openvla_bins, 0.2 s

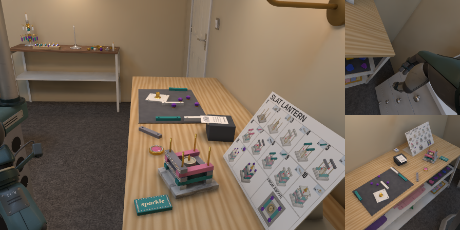R -247 253 495, -1 91 41, 71 29 -64, 35, tips 15 22 124, 21 71 125, 4 72 125. Base. Camera 545, 5 -92 -39

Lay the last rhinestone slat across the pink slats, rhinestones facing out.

128 128 128 128 128 128 93 128 128 128 128 128 128 128 128 128 130 128 128
